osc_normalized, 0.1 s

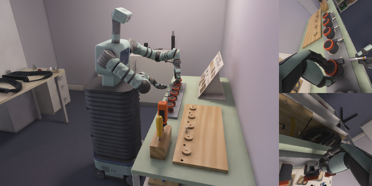R 398 112 44, 100 -4 0, 2 65 -76, 3, tips 12 33 105, 20 46 105, 4 51 106. L 483 145 101, -8 13 -99, -49 86 15, 31, tips 13 -17 104, 20 -61 105, 6 -61 106. Base. Camera 676 -1412 661, -29 87 -40, 96 29 -5

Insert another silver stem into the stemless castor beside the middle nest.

[0.023, -0.011, 0.005, -0.008, 0.043, 0.069, 1.00, 0.000, 0.000, 0.000, 0.000, 0.000, 0.000, 0.000, 0.000, 0.000, 0.004, -0.001, -0.010, 0.000, 0.000, 0.000, 0.23, 0.000, 0.000, 0.000, 0.000, 0.000, 0.000, 0.000, 0.000, 0.000, 0.000, 0.000, 0.000]
